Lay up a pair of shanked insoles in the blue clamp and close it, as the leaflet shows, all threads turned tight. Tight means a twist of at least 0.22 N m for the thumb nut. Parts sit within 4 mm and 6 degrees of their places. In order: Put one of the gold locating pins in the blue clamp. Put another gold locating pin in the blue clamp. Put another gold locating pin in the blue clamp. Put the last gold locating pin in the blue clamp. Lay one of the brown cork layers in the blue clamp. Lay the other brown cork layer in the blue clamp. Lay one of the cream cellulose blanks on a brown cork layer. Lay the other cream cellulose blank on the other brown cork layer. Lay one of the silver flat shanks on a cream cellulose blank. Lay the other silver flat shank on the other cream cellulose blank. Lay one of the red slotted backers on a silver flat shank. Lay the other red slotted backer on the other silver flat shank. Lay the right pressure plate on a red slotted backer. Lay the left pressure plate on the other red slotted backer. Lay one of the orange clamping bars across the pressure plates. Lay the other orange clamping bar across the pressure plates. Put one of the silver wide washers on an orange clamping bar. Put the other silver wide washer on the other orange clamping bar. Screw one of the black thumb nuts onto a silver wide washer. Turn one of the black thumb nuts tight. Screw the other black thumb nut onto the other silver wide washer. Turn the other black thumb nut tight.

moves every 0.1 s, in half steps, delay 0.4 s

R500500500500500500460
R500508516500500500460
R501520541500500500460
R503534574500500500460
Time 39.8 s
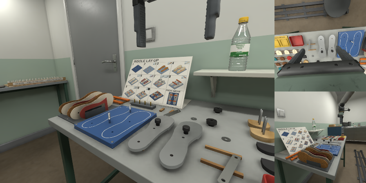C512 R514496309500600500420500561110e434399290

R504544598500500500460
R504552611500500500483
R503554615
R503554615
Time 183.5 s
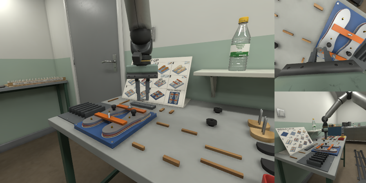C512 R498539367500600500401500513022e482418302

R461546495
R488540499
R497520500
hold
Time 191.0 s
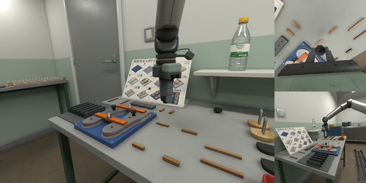C512 R522538362501600500531500405032e509437283

R381502505499450502500e485494529
R383508507499450502500e487502536
R408522506500460500500e490510538
R449540503500480500500
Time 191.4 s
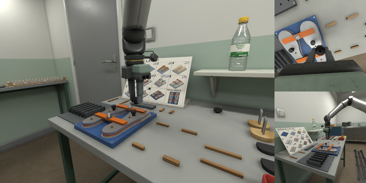C512 R494538363500600500565500424032e504431286

R482540501500494503500
R497522500
hold
hold
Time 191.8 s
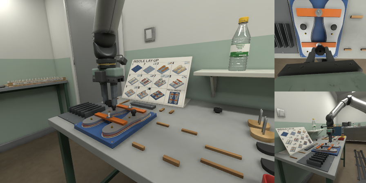C512 R472542364501600500586499449032e500431294

hold
hold
R500504500
R500508500
R500508500
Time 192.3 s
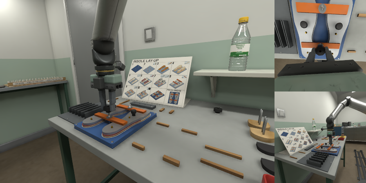C512 R471546364499600500587500450032e501434297

R500508500
R500510500
R500512500
R500510500
R500508500
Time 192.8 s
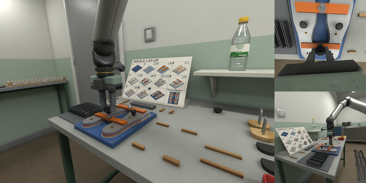C512 R472547364499600500587500450032e501434298

hold
R500502500
hold
hold
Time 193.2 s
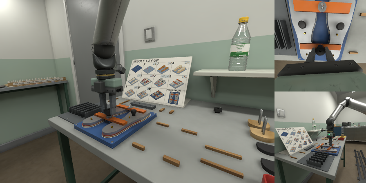C512 R471550364499600500587500450032e502436299

R500502500500526500500
R500502500500556500500
R500502500500582500500
R500502500498598499500e472476513
R500502500498606499500
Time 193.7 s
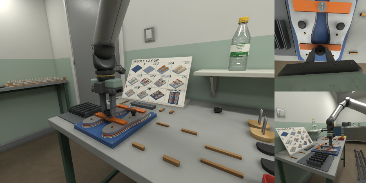C512 R472550364499600500585500448032e502436299

R500502500500606500500
R500502500500606500500
R500502500497606500500
R500502500499606502500
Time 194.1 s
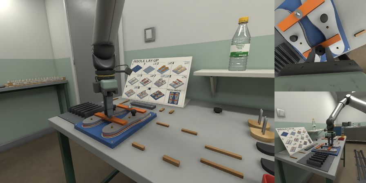C512 R472550364500600500537500407032e497431301

R501502498499608502500e466482517
R501502498497608500500
R501502498497606500500
R500502500499606502500
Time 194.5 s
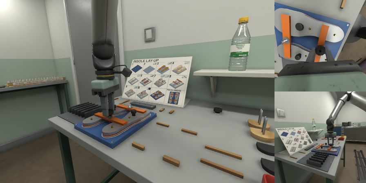C512 R472550364500600500458500409032e488425305

R498502499499606502500
R498502499499606502500e469492514
R500502497499606502500
R500502497499606502500
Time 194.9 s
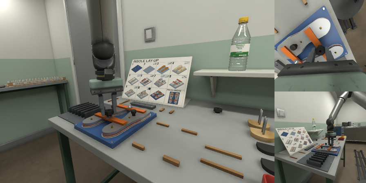C512 R472550364500600500405500468032e479420308

R498502499499606502500
R498502499499606502500
R498502499499606502500
R498502499499606502500
